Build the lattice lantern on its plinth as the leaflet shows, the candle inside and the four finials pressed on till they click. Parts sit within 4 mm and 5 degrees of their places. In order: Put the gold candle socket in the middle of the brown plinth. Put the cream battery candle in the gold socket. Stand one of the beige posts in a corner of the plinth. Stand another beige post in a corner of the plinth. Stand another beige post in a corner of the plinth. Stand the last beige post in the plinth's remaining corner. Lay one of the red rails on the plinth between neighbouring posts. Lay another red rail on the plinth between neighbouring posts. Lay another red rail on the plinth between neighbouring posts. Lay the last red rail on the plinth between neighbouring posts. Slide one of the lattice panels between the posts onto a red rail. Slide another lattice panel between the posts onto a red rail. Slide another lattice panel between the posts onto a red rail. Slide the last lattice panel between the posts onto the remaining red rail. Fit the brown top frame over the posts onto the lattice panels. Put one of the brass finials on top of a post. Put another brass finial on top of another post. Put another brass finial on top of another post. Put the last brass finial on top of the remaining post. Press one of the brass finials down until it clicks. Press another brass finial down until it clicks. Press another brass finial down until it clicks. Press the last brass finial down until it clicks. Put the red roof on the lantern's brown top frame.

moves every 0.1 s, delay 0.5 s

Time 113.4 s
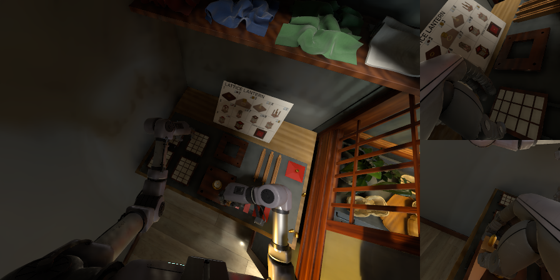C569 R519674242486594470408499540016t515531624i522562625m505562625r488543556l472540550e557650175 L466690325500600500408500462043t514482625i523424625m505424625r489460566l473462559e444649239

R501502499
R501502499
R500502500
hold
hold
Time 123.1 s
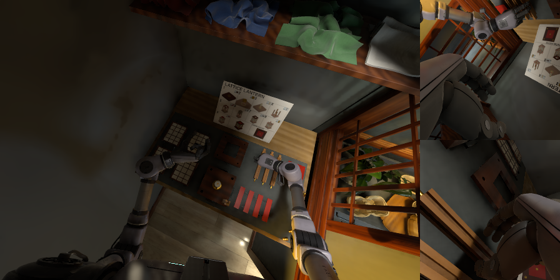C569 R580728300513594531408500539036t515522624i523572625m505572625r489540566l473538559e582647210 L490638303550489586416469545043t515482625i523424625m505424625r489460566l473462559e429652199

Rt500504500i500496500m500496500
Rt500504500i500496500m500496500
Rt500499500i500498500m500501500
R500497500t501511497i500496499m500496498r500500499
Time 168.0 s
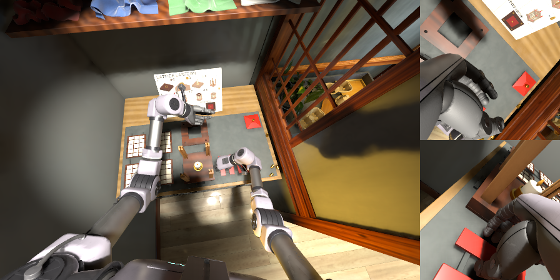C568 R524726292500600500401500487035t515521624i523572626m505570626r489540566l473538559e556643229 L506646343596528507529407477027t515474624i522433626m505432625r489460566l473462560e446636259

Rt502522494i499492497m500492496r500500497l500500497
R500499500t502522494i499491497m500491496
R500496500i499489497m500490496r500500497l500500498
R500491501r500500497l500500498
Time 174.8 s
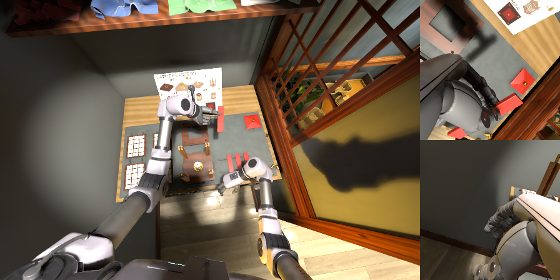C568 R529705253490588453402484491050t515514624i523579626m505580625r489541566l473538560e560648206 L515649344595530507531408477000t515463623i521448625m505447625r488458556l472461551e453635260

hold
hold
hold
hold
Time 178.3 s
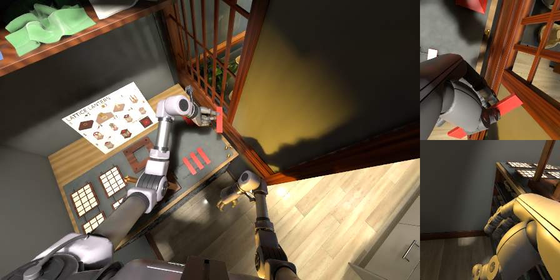C569 R528724235500586450402491483050t515514624i523579626m505580625r489541566l473538560e555656195 L512656340596528508529406482000t515463623i521448625m505447625r488457556l472460551e451643257

L441503464468479503500
L442502464468478506500
L443501463469477509500
L446501464471477511500
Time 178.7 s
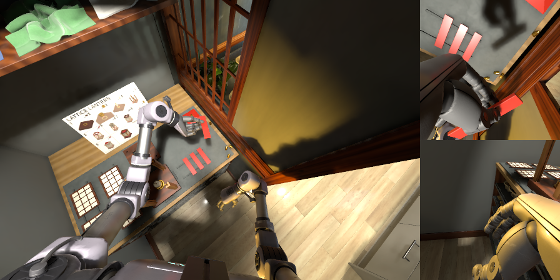C569 R528724235500586450402491484050t515514624i523579626m505580625r489541566l473538560e555656195 L494658330594526520522405521000t515463623i521448625m505447625r488457556l472460551e434646252

L448501466471477513500
L451500467473476515500
L454501467474476516500
L456502467474475517500
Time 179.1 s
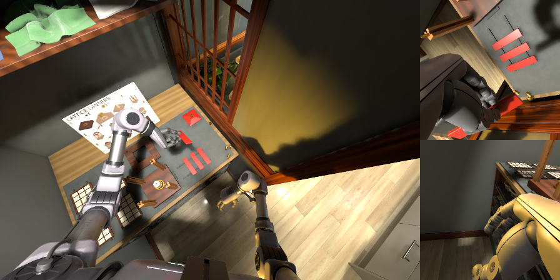C569 R528724235500586450402491484050t515514624i523579626m505580625r489541566l473538560e555656195 L465660314581548535509431572000t515463623i521448625m505447625r488457556l472460551e411643244

L460503469474475517500
L464505469475474517500
L467507470477474517500
L473509474480478516500
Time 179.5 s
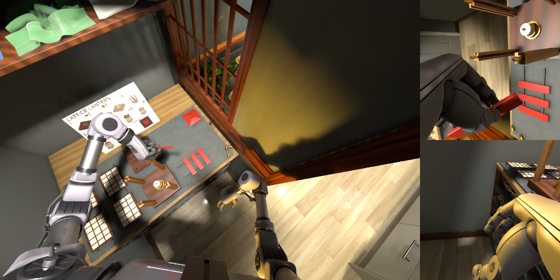C569 R528724235500586450402491484050t515514624i523579626m505580625r489541566l473538560e555656195 L444661301558574535492462592000t515463623i521448625m505447625r488457556l472460551e392634236

L480510481485483513500
L489510489491489508500
L494508494495495504500
L498504498498498501500
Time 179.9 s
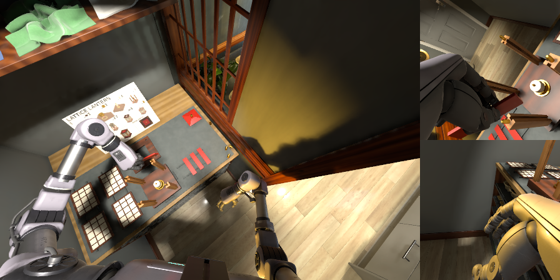C569 R528724235500586450402491484050t515514624i523579626m505580625r489541566l473538560e555656195 L423664284520597515456495590000t515463623i521448625m505447625r488457556l472460551e380625230

hold
L500500500
hold
hold
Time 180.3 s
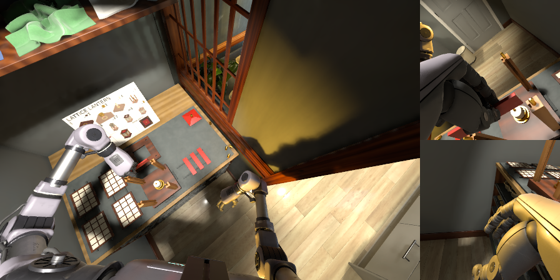C569 R528724235500586450402491483050t515514624i523579626m505580625r489541566l473538560e555656195 L414668276502600499437502578000t515463623i521448625m505447625r488457556l472460551e376621226

L500500501499501500500
L500501501
L500503501498501500500
L500505500498502500500
L501508500
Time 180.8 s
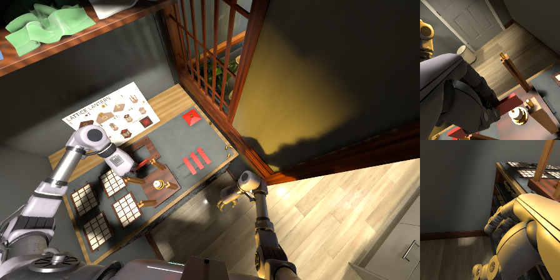C569 R528724235500586450402491483050t515514624i523579626m505580625r489541566l473538560e555656195 L414669276502600498437503577000t515463623i521448625m505447625r488457556l472460551e376621225

L500510500
L500509500
L500506500
L500503500
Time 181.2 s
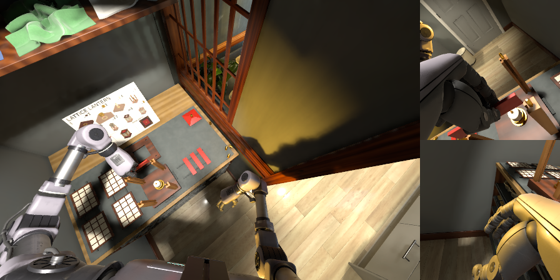C569 R528724235500586450402491483050t515514624i523579626m505580625r489541566l473538560e555656195 L414670276501600496438504578000t515463623i521448625m505447625r488457556l472460551e378623226

hold
hold
hold
hold
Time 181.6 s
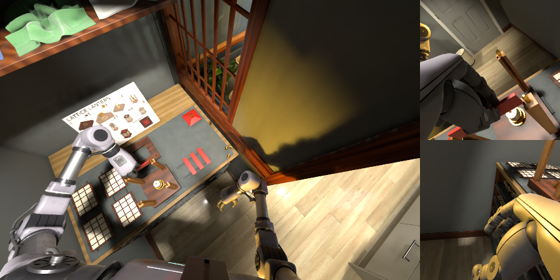C569 R528724235500586450402491483050t515514624i523579626m505580625r489541566l473538560e555656195 L414674276501600495439505579000t515463623i521448625m505447625r488457556l472460551e380626226

hold
L499501500
L499503501
L500504500499499500500
L501504500
L500503500500500500500
L500502500
L500502500
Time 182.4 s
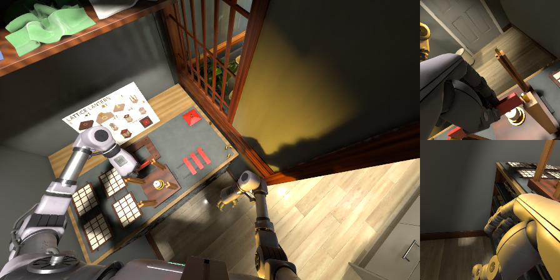C569 R528724235500586450402491483050t515514624i523579626m505580625r489541566l473538560e555656195 L414675276501600495439505579000t515463623i521448625m505447625r488457556l472460551e380626226

L500501500
hold
hold
L500507500
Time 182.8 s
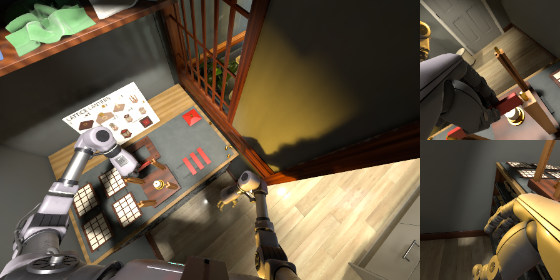C569 R528724235500586450402491483050t515514624i523579626m505580625r489541566l473538560e555656195 L414676276502600494438505578000t515463623i521448625m505447625r488457556l472460551e381627226

L500516500
L500528500
L500537501t505472487i499518492m500512494
L500543501
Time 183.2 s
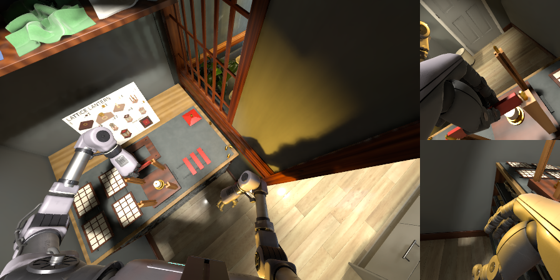C569 R528724235500586450402491483050t515514624i523579626m505580625r489541566l473538560e555656195 L414677276502600495438505578000t515463623i521448625m505447625r488457556l472460551e381627226

L500547500
L500547500
L500545500
L500541500
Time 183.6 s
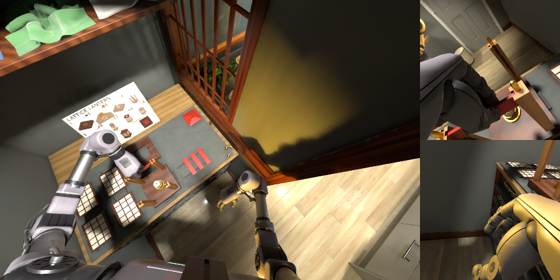C569 R528724235500586450402491483050t515514624i523579626m505580625r489541566l473538560e555656195 L414686276502600494438506578000t515463623i521448625m505447625r488457556l472460551e384630226

L500535500501501500500
L500527500
L500517500
L500510500
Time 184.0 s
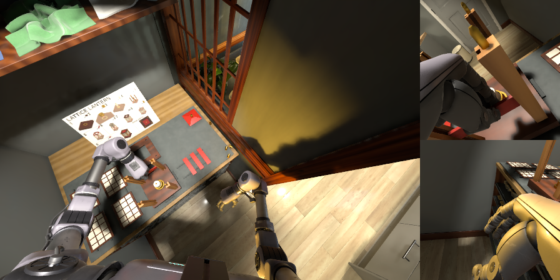C569 R528724235500586450402491483050t515514624i523579626m505580625r489541566l473538560e555656195 L414707276502600494438506578000t515463624i521448626m505447625r488457556l472460551e393638227

L500505500500500501500
hold
hold
hold
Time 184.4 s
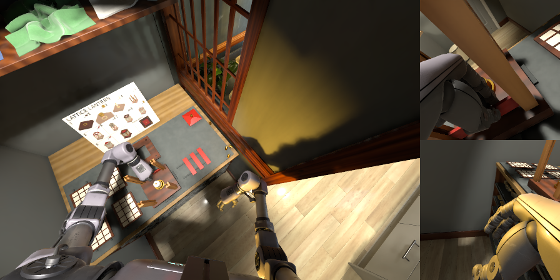C569 R528724235500586450402491483050t515514624i523579626m505580625r489541566l473538560e555656195 L414720276502600494439506579000t515463624i521448626m505447625r488457556l472460551e400641231

R499493508504500502500t500504500i500496500m500496500 Lt502485495i499509497m500506497
R498485517509501504500t500507500i499493500m500493500 Lt500499500i500501500m500501500
R496473529516501507500t500510500i499490500m500490500 Lt500501500i500499500m500499500
R494464538522501509500t500505500i499494500m500495500
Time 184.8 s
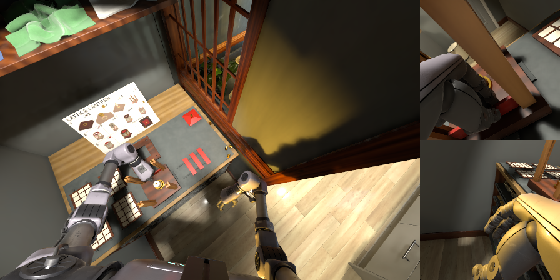C569 R528724235500586450402491483050t515514624i523579626m505580625r489541566l473538560e555656195 L414723276502600494439506579000t515463624i521448626m505447625r488457556l472460551e402642232

R494456544528501510500t500503500i500495500m500495500 L500500500t500500499i500499499m500499499
R494454544531501509500t500503500m500497500 L500497500t500500499m500499500
R493452544533502507500t500501500m500499500 L500485501t500504500i500495500m500495500
R492453543532502506500t500505499i500496499m500497499l500500499 L499471502t500509500i501488499m500491500r500502505l500501504
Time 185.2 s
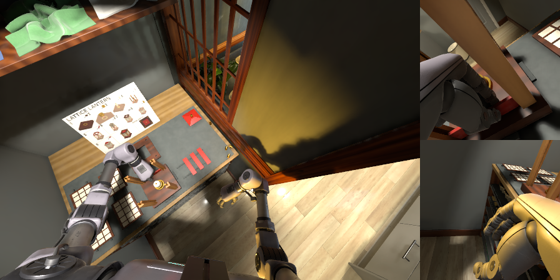C569 R527720240496591458402488483040t515519624i523574626m505575625r489541566l473538560e555656194 L414723276501600494439505579003t515464624i521447626m505446626r488457556l472460551e402642231

R492452543533503504500t500501500i500499500m500499500l500499500 L498455501t500511501i501487500m500489500r500503506l501503505
R494451543534505503500t500502500i500499500m500498500 L499442500t500511501i501488500m500488500r500502507l501502506
R495450542534507502500t500500501i500502500m500501500 L500434500t500511500i501489500m500489500r500501505l500501504
R496449541533509502500i500501500 L501433500500499499500t500511500i501490500m500489500r500500504l500500503
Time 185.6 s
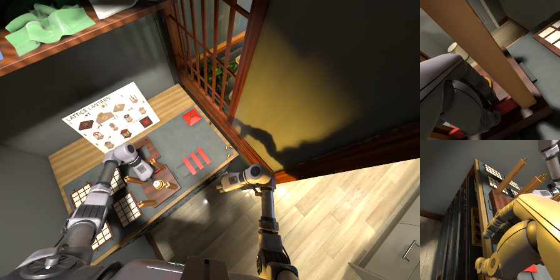C569 R524700261483599501404484478029t515524624i522568626m505568625r489541566l473538560e556655192 L414721276501600494439505579006t515465623i521445625m505445625r488457556l472460551e401642231

R497450539531510502500l500501500 L500437501499498495500i501492500m500491500l500500502
R498455535527510502500 L500443503497496489500
R499465526520509501500 L500451507495491480500t501500500m500498500
R500477517514506501500 L499457511494487473500i500499500
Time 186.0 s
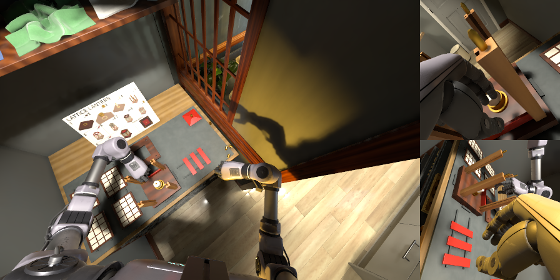C569 R521678282480585549403491477025t515527624i522566625m505567625r489541566l473537560e555655191 L413700277501600495439504579032t515478624i522431625m505431625r489460563l473462557e393637227

R500490507507503501500 L497462514495485468500t500499500
R501497502 L497466516497483466500
L495468515498482466500
L493468515499482465500
